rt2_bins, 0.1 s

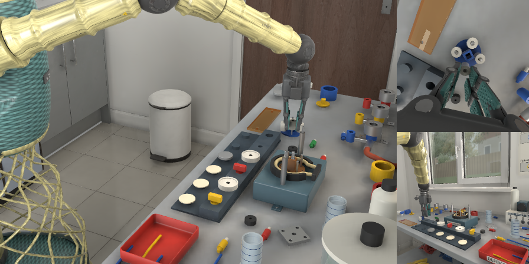R 944 -9 56, 0 0 -100, 99 -16 0, 20. Camera 680 -1482 747, -1 90 -45, 100 2 1

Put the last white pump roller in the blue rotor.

0 128 128 126 128 128 128 224
